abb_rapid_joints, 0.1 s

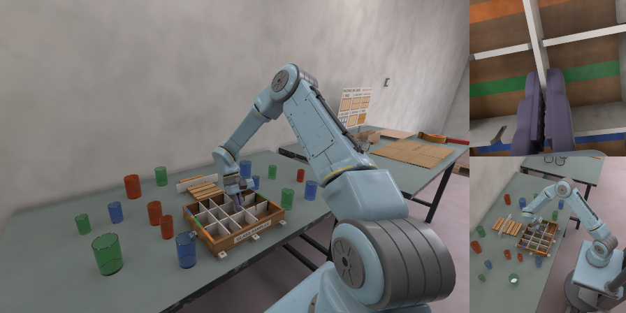R joints 27 53 29 99 -48 75 -5, 503 -68 42, -45 0 -89, -1 100 0, 3. Torso joints 520. Base. Camera -4 315 476, 76 -54 -35, -58 -82 1
MoveAbsJ [26.7,52.9,29.1,99.4,-47.9,74.7,-4.9], vmax, fine, tool0;
g_MoveTo 3.0;
Set_torso [520.1];
Set_base [0.0,0.0,0.0];

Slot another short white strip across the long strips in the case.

MoveAbsJ [26.5,52.8,29.0,99.6,-48.1,74.3,-4.4], vmax, fine, tool0;
g_MoveTo 13.0;
